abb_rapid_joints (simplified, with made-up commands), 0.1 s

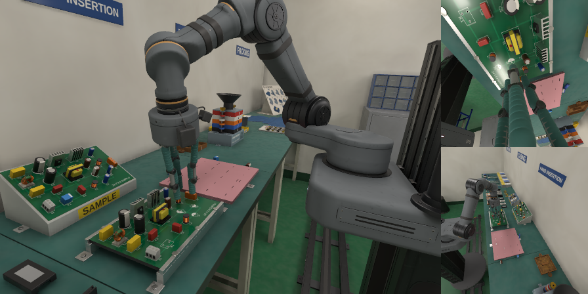R joints 29 -84 35 87 -30 80 -77, 435 197 84, 0 -21 -98, 92 38 -8, 29. Torso joints 661. Base. Camera 152 669 353, 36 -89 -28, -92 -39 5
MoveAbsJ [29.1,-83.9,35.3,87.3,-30.3,79.6,-77.1], v10, fine, tool0;
g_MoveTo 28.5;
Set_torso [661.0];
Set_base [0.0,0.0,0.0];

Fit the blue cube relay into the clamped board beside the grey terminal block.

MoveAbsJ [36.6,-85.8,33.1,91.3,-28.9,75.7,-62.2], v300, fine, tool0;
